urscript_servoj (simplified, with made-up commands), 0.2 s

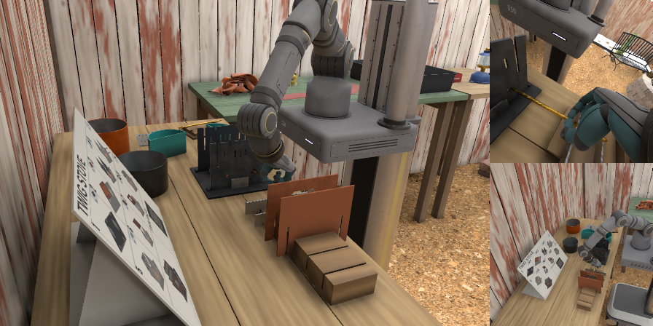R joints -44 51 -6 84 12 76 -136, 342 237 62, 16 -32 -93, -98 5 -19, 0, tips 15 31 90, 16 44 92, 5 38 53. Torso joints 587. Base. Camera 717 997 497, -34 -85 -41, -93 36 3
servoj([-0.7742, 0.8885, -0.0984, 1.4659, 0.2038, 1.3265, -2.3714])
rq_move(255)
set_thumb([0.015, 0.031, 0.090])
set_index([0.016, 0.044, 0.092])
set_middle([0.005, 0.038, 0.053])
set_torso([0.587])
set_base([0.000, 0.000, 0.0000])

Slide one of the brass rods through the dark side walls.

servoj([-0.7372, 0.8621, -0.0786, 1.5185, 0.2248, 1.2665, -2.4368])
set_thumb([0.016, 0.041, 0.085])
set_index([0.018, 0.035, 0.085])
set_base([0.000, 0.000, 0.0005])
